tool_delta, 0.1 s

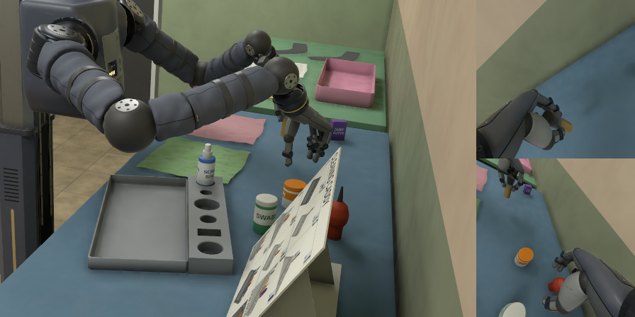R 184 499 1282, 0 100 0, 79 0 61, 55, tips 15 11 124, 24 82 125, 6 82 125, -10 40 66, -21 40 59. L 189 543 1687, 0 100 0, -100 0 4, 19, tips 15 -29 124, 23 -62 126, 6 -62 125, -10 -41 57, -22 -41 51. Base. Camera 669, 3 37 93, 100 -9 0

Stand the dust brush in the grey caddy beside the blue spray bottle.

R500500500500500500501t500501500i500500500m500500500r500500499l500500500 L550517497500500505485t501491498i499505499m500505498r500498499l500499499
